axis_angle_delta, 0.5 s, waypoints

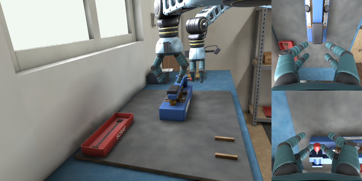R 457 28 105, -1 -1 -100, -22 97 0, 57, tips 19 -37 131, 19 37 131, -19 16 131, -19 -16 131. L 469 283 169, 0 0 -100, -97 -23 0, 43, tips 19 30 131, 19 -30 131, -19 -30 131, -19 30 131. Base. Camera 195 865 336, 56 -77 -30, -82 -56 -10

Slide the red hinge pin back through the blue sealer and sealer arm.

right position: 1.4 0.5 0.0; rotation: 0.39 -0.81 0.43 1.0; gripper: 5.7; thumb: 0.0 0.0 0.0; index: 0.0 0.0 0.0; middle: 0.0 -1.7 -0.7; ring: 0.0 1.7 -0.7
left position: 0.0 -0.1 0.0; rotation: -0.14 0.33 -0.93 0.4; thumb: 0.0 0.0 0.0; index: 0.0 0.0 0.0; middle: 0.0 0.0 0.0; ring: 0.0 0.0 0.0
base: 0.0 0.0 0.0
